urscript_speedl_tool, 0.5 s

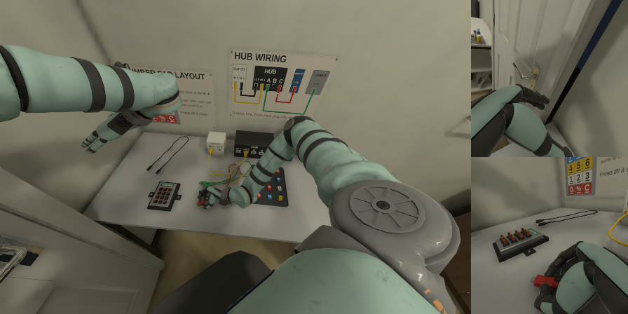R -122 614 290, -69 61 -39, -49 0 87, 4, tips 13 25 91, 16 47 93, 5 37 57. L -326 266 316, -74 51 45, 38 -24 89, 81, tips 13 10 103, 18 -89 104, 3 -90 105. Base. Head -32 44. Camera 622, 3 74 67, 100 -4 0

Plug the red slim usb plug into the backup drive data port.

speedl(in_tool([0.032, -0.001, -0.023, 0.00, 0.00, 0.00]), a=5) # right
rq_move(255) # right
set_thumb([0.000, -0.010, 0.006]) # right
set_index([-0.001, 0.004, 0.004]) # right
set_middle([0.000, 0.000, -0.005]) # right
speedl(in_tool([0.000, 0.000, 0.000, 0.00, 0.00, 0.00]), a=5) # left
rq_move(0) # left
set_thumb([0.000, 0.000, 0.000]) # left
set_index([0.000, 0.000, 0.000]) # left
set_middle([0.000, 0.000, 0.000]) # left
set_base([0.000, 0.000, 0.000])
set_head([0.00, 0.00])
